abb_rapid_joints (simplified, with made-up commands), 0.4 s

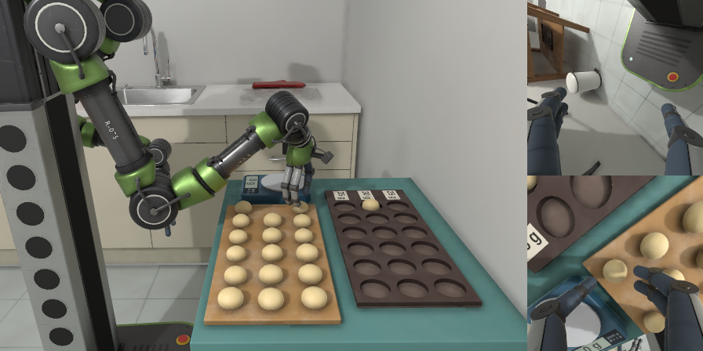R joints -9 11 115 28 -96 144, 524 -95 907, 0 0 -100, -56 -83 0, 50, tips 0 -34 145, 12 33 146, -12 33 146. L joints -4 -52 126 0 -74 -71, 147 129 713, 16 -63 -76, -19 74 -65, 126, tips 0 75 145, 12 -74 147, -12 -74 147. Torso joints 577. Base. Camera 383 -1051 1351, 5 93 -38, 100 -6 -2
T_ROB_R: MoveAbsJ [-9.3,11.4,114.9,27.9,-95.6,144.3], v10, fine, tool0;
T_ROB_R: g_MoveTo 50.4;
T_ROB_R: Set_thumb [0.0,-34.1,145.0];
T_ROB_R: Set_index [11.5,33.3,146.2];
T_ROB_R: Set_middle [-11.5,33.4,146.3];
T_ROB_L: MoveAbsJ [-4.5,-52.3,126.2,0.5,-73.8,-71.2], v10, fine, tool0;
T_ROB_L: g_MoveTo 126.1;
T_ROB_L: Set_thumb [0.0,75.2,145.4];
T_ROB_L: Set_index [11.5,-74.1,146.5];
T_ROB_L: Set_middle [-11.5,-74.1,146.5];
Set_torso [576.8];
Set_base [0.0,0.0,0.0];

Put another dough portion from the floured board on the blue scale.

T_ROB_R: MoveAbsJ [-9.2,9.5,112.6,27.8,-91.8,142.2], v80, fine, tool0;
T_ROB_R: g_MoveTo 41.1;
T_ROB_R: Set_thumb [0.0,-29.1,145.0];
T_ROB_R: Set_index [11.5,29.5,146.2];
T_ROB_R: Set_middle [-11.5,29.2,146.3];
Set_base [0.1,0.1,0.0];
